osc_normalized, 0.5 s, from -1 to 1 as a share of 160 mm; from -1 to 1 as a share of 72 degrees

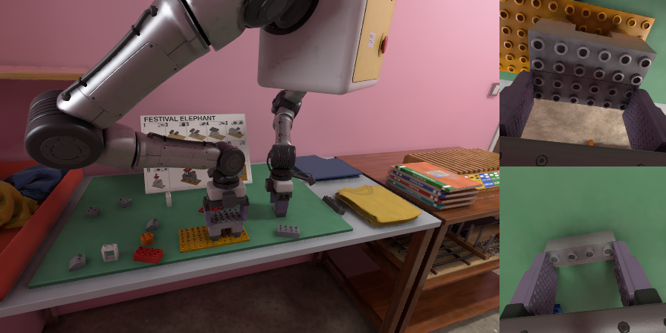R 126 -91 44, 0 0 -100, -70 71 0, 56. L 179 125 88, 0 0 -100, -62 -79 0, 89. Base. Camera -194 586 486, 51 -77 -38, -83 -56 4

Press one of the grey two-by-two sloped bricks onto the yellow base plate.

[0.000, 0.000, 0.000, 0.000, 0.000, 0.000, 0.00, 0.001, 0.000, 0.064, 0.000, 0.000, 0.000, -1.00, 0.000, 0.000, 0.000]
